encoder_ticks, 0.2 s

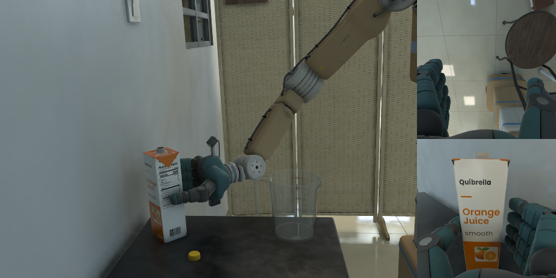R joints -17 45 56 76 39 78, 330 -846 113, 70 -71 0, -71 -70 0, 82, tips 0 -55 180, 43 52 184, 14 52 184, -14 52 184, -43 52 184. L joints 51 14 60 16 -108 98, 653 241 192, 0 0 -100, 0 -100 0, 156, tips 0 97 180, 43 -93 183, 14 -93 183, -14 -93 183, -43 -93 183. Torso joints 553. Camera 1236 -543 476, -95 -20 -24, -18 98 -7
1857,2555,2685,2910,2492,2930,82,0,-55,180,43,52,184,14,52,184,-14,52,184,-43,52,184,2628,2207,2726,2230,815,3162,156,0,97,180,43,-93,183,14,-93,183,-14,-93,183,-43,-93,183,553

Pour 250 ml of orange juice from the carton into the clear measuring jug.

1858,2555,2681,2907,2493,2934,78,0,-56,180,43,47,184,14,47,184,-14,47,184,-43,47,184,2628,2207,2726,2229,815,3162,156,0,97,180,43,-93,183,14,-93,183,-14,-93,183,-43,-93,183,553
